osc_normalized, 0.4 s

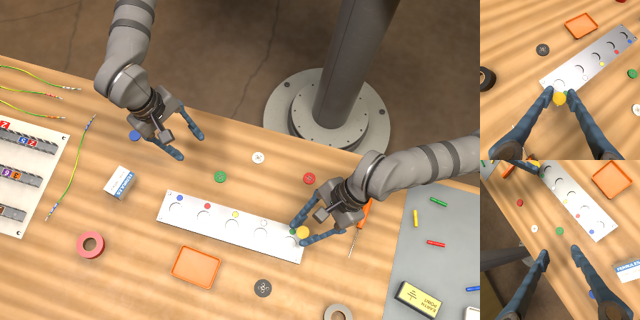R 657 -138 134, -12 38 -92, 95 -22 -22, 48. L 666 179 51, 47 -27 -84, -50 -87 0, 29. Camera 945 208 1147, -29 -21 -93, -55 83 -1

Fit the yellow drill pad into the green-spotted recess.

[0.044, -0.561, 0.003, 0.031, -0.178, 0.271, 0.23, 0.000, 0.000, 0.000, 0.000, 0.000, 0.000, 0.60]
